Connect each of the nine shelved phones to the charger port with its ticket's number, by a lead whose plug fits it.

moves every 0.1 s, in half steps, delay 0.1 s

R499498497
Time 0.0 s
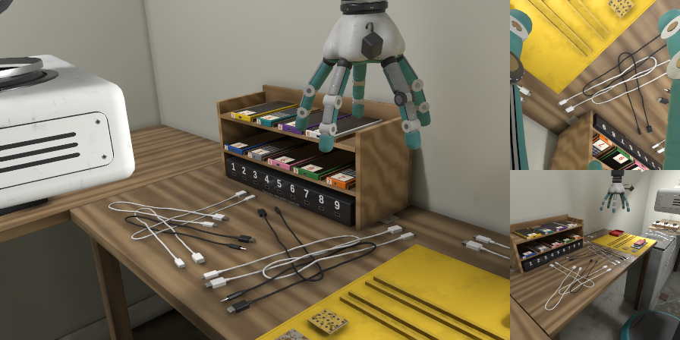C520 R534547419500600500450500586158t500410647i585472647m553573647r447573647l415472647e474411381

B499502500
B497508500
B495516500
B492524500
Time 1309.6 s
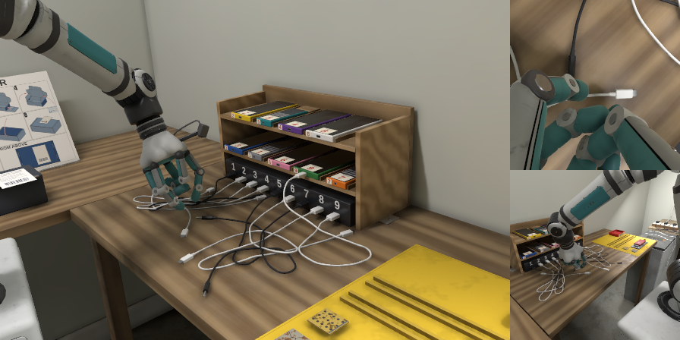C520 R455601492535591478424514437023t500477645i479507591m512517646r515501615l511490616e390492430

R499498511501466503500
R500498512500466504500
R500498512500466504500
R500498512501466503500
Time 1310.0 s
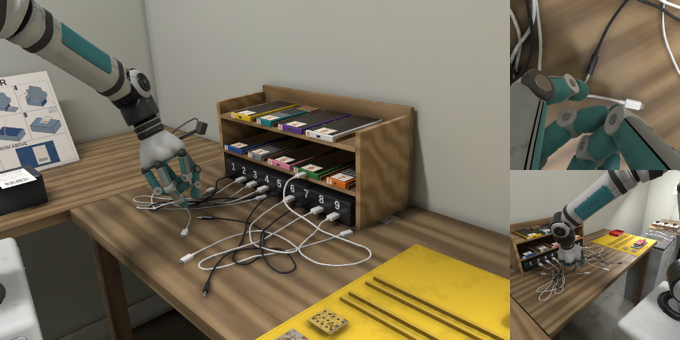C520 R455601495537592486440512421023t500477645i479507591m512517646r515501615l511490616e389492428

R500498512499466502500
R500498512499466502500
R500498512499466502500
R500498512498466503500
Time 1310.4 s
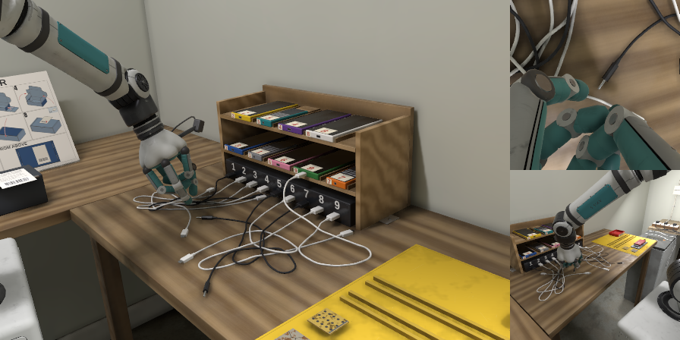C520 R455601499538592495462511408023t500477645i479507591m512517646r515501615l511490616e388491426

R500498512498466503500
R503498511499468502500
R500498512499466502500
R500498512499466502500
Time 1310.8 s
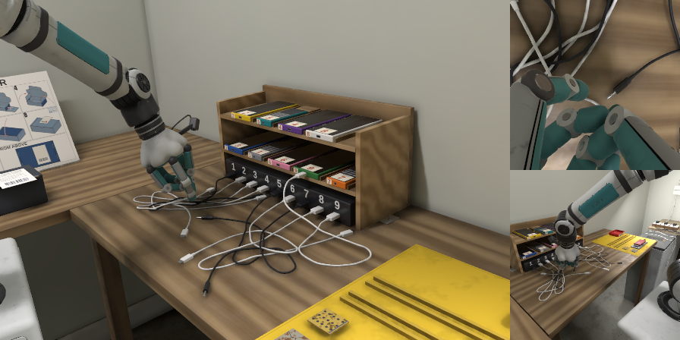C520 R456601502536593504490508401023t500477645i479507591m512517646r515501615l511490616e387491425

R501498510499468502500
R501498510499474502500
R501498507499480502500
hold
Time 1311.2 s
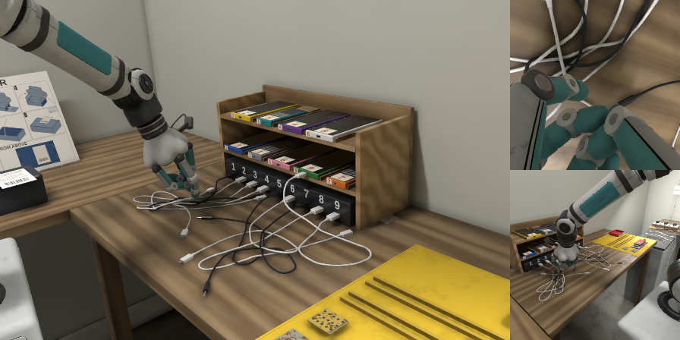C520 R456601505533594510510507401023t500477645i479507591m512517646r515501615l511490616e388491424

R499498497500498500500
R499498497
hold
hold
R499500497e503494504
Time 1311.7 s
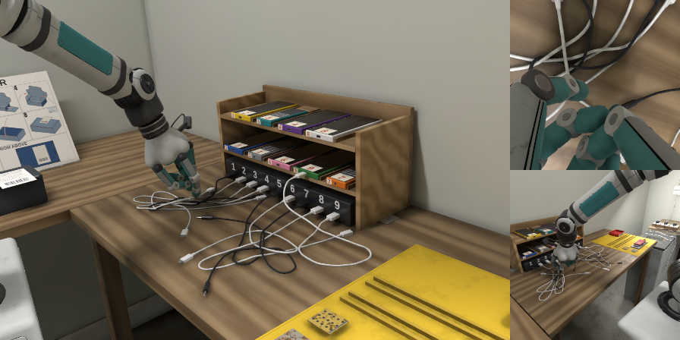C520 R456601506533594511515507401023t500477645i479507591m512517646r515501615l511490616e388491425

Re505486507
Re509478512
Re510474515
Re511472517
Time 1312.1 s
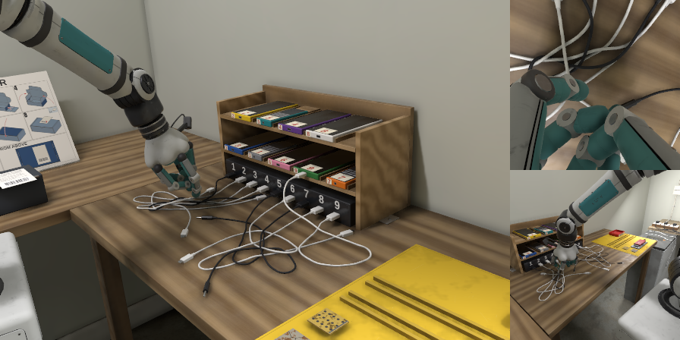C520 R456601505532594511515507401023t500477645i479507591m512517646r515501615l511490616e389488426

Re510476515
Re508480511
R499498497
hold
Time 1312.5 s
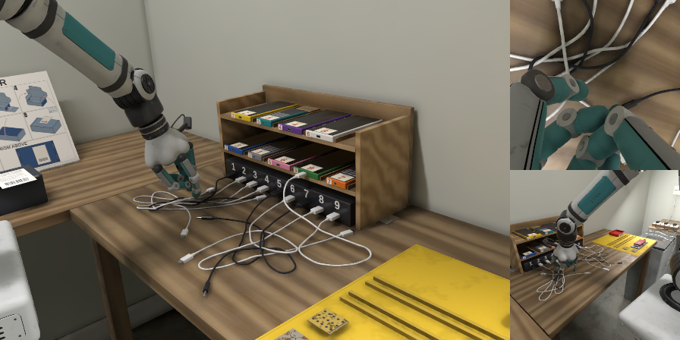C520 R456601505532594511515507401023t500477645i479507591m512517646r515501615l511490616e391483429

hold
hold
hold
R499498497501500494500
R499498497503500486500
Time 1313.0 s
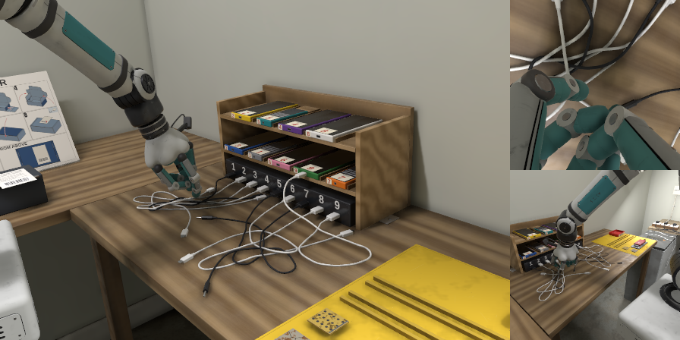C520 R456601505532594511515507401023t500477645i479507591m512517646r515501615l511490616e391482429

R497500496505498478500
R497500496509496475500
R497500496513496477500
R497500496515496481500
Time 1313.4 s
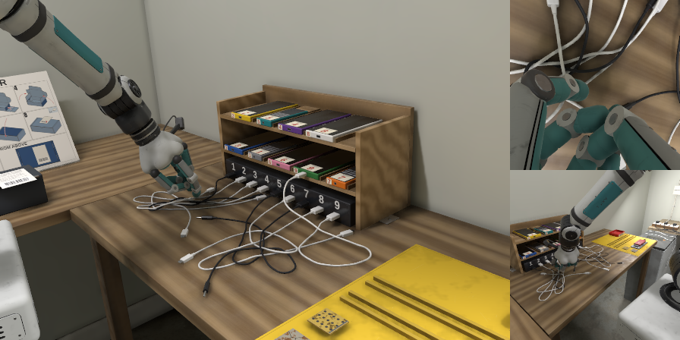C520 R456601505547586517518509402023t500477645i479507591m512517646r515501615l511490616e388481426

R499500497518494485500
R499498497519494490500
R500498496521496496500
R500500496520496497500
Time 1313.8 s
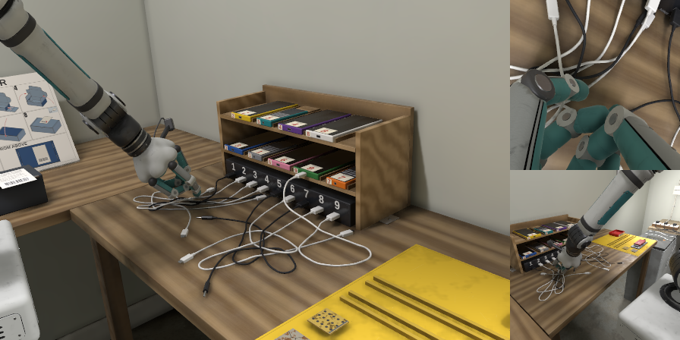C520 R456601506554579528523519404023t500477645i479507591m512517646r515501615l511490616e386481424

R501500498518496501500
R501498498518496505500
R500500496516496509500
R500500496510498510500
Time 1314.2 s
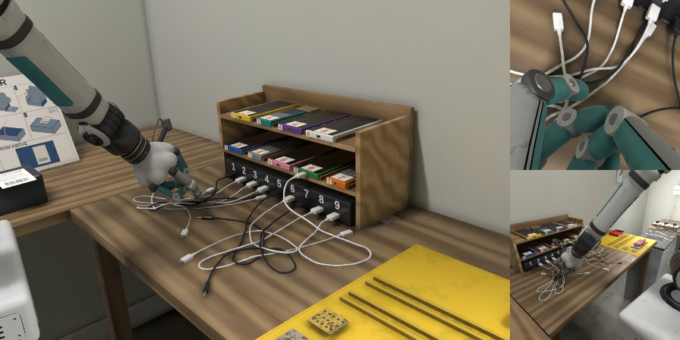C520 R456602506552575541525532409023t500477645i479507591m512517646r515501615l511490616e386480421

R501498498507498513500
R501498498507498513500
R502498497507498513500
R501498498505498512500
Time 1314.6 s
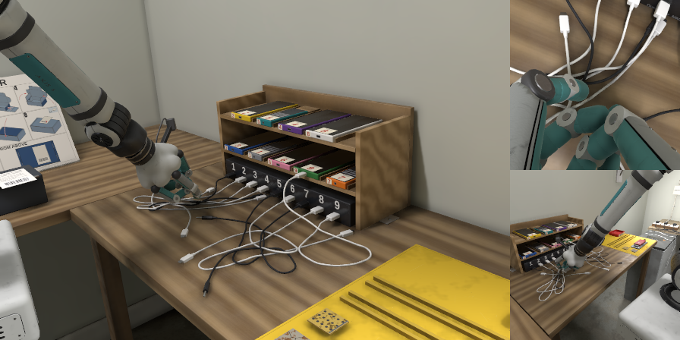C520 R456602506545577546523540411023t500477645i479507591m512517646r515501615l511490616e386480420

R501498498504498514500
R501500498504498514500
R502500497504498514500
R501500498502498513500
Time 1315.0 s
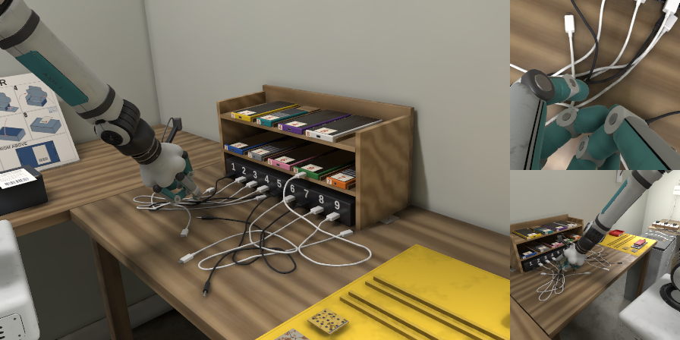C520 R456602506535579550520546413023t500477645i479507591m512517646r515501615l511490616e387480420

R501498498502498513500
R501498498501498514500
R501500498497498514500
R501500498493498512500
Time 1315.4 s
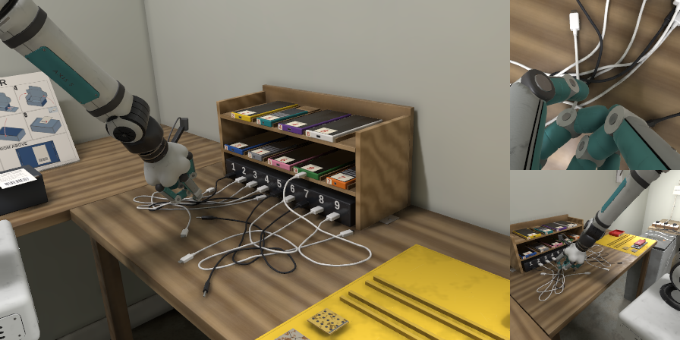C520 R456602506526582551516548414023t500477645i479507591m512517646r515501615l511490616e389481421

R501498498487498511500
R501498498483498509500
R500500500481500505500
R500500500478500502500
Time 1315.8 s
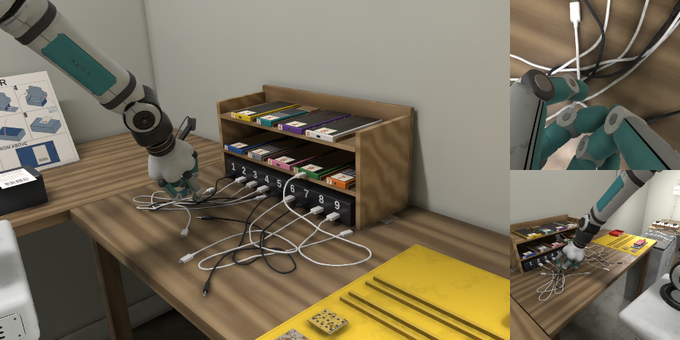C520 R456603506519588544514542410023t500477645i479507591m512517646r515501615l511490616e390481422

R500498500476500498500
R498498499474502493500
R498498499473502487500
R498498499475502484500
